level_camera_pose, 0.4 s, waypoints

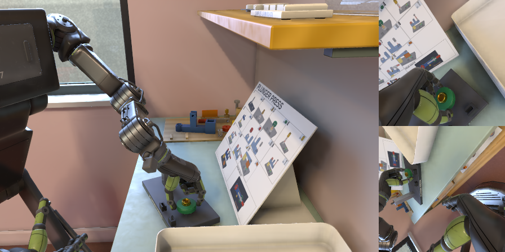R -270 402 497, 6 -17 98, 44 89 13, 96, tips 15 -12 123, 21 106 124, 4 106 125, -13 107 122, -28 104 102. L -21 463 634, 0 100 0, -98 0 -20, 31, tips 15 -15 124, 15 -79 125, 7 -44 74, -10 -40 66, -21 -39 59. Base. Camera 504, -1 37 93, 100 3 0
R433601374506483598544589513096t500500500i500500500m500500500r500500500l500500500 L495616409500600500402500480031t500500500i500500500m500500500r500500500l500500500 B500500500

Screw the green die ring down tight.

L495616409500600500401500489028t500498500i500501500m500500499
